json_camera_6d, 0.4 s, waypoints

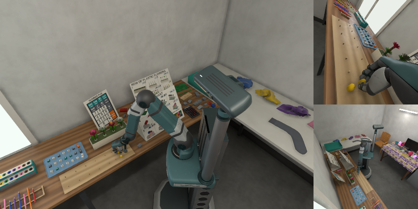R -279 346 1367, 3 75 66, -96 -16 22, 8, tips 15 34 124, 24 56 126, 7 58 125. Base. Camera 1192, -3 -75 -66
{"arm": {"position": [-0.279, 0.346, 1.367], "rotation": [-0.272, 0.644, -0.715, -0.962, -0.157, 0.224], "gripper": 0.008, "thumb": [0.015, 0.034, 0.124], "index": [0.024, 0.056, 0.126], "middle": [0.007, 0.058, 0.125]}, "base": [0.000, 0.000, 0.000]}

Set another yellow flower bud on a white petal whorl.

{"arm": {"position": [-0.348, 0.205, 1.337], "rotation": [-0.363, 0.628, -0.689, -0.932, -0.221, 0.289], "gripper": 0.000, "thumb": [0.016, 0.041, 0.122], "index": [0.023, 0.052, 0.124], "middle": [0.007, 0.055, 0.124]}, "base": [0.000, 0.000, 0.000]}
